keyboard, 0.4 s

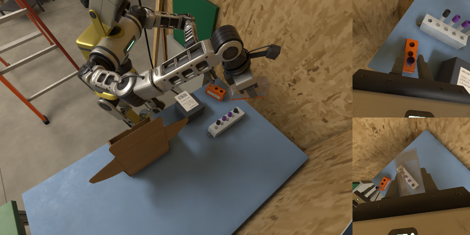R 233 423 353, 57 82 6, 10 0 -100, 44. L 196 692 641, 58 68 -44, -61 0 -80, 29. Base. Camera 1656, 0 86 50, 100 1 0

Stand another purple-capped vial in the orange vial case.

R> x10 L> d7 r25 s42 e4
